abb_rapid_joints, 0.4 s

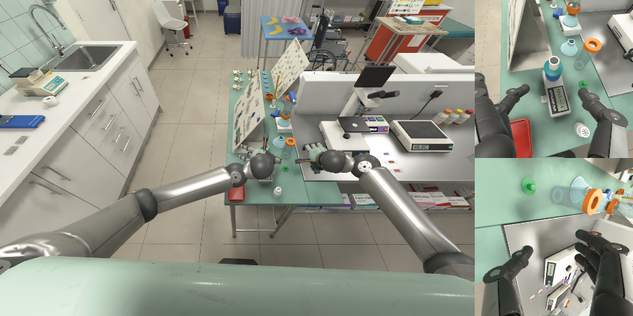R joints 13 44 -21 109 -44 -60 69, 600 -314 140, 64 -9 -77, 76 22 61, 69, tips 0 -44 145, 23 43 147, 0 43 147, -23 43 147. L joints 38 13 -71 101 1 -78 150, 574 -96 175, 70 -17 -69, -23 -97 0, 80, tips 0 50 145, 23 -102 129, 0 -48 147, -23 -102 129. Torso joints 894. Base. Camera 129 1 761, 59 2 -81, 4 -100 0
T_ROB_R: MoveAbsJ [12.9,44.3,-21.2,109.2,-44.4,-59.8,69.0], vmax, fine, tool0;
T_ROB_R: g_MoveTo 69.1;
T_ROB_R: Set_thumb [0.0,-44.2,145.0];
T_ROB_R: Set_index [23.0,42.7,146.6];
T_ROB_R: Set_middle [0.0,42.7,146.6];
T_ROB_R: Set_ring [-23.0,42.7,146.6];
T_ROB_L: MoveAbsJ [37.7,12.5,-70.8,101.1,1.4,-77.5,150.3], vmax, fine, tool0;
T_ROB_L: g_MoveTo 79.7;
T_ROB_L: Set_thumb [0.0,49.7,144.7];
T_ROB_L: Set_index [23.0,-102.3,129.2];
T_ROB_L: Set_middle [0.0,-47.7,146.5];
T_ROB_L: Set_ring [-23.0,-102.3,129.2];
Set_torso [893.7];
Set_base [0.0,0.0,0.0];

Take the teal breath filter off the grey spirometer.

T_ROB_R: MoveAbsJ [12.8,44.2,-21.1,109.3,-44.6,-59.9,69.1], vmax, fine, tool0;
T_ROB_R: g_MoveTo 69.7;
T_ROB_R: Set_thumb [0.0,-44.6,145.1];
T_ROB_R: Set_index [23.0,42.8,146.5];
T_ROB_R: Set_middle [0.0,42.8,146.5];
T_ROB_R: Set_ring [-23.0,42.8,146.5];
T_ROB_L: MoveAbsJ [41.8,8.4,-78.7,93.3,14.8,-79.1,149.7], vmax, fine, tool0;
T_ROB_L: g_MoveTo 79.9;
T_ROB_L: Set_thumb [0.0,49.8,144.6];
T_ROB_L: Set_index [23.0,-102.9,128.6];
T_ROB_L: Set_middle [0.0,-48.5,145.9];
T_ROB_L: Set_ring [-23.0,-102.9,128.6];
Set_base [0.0,0.1,0.0];
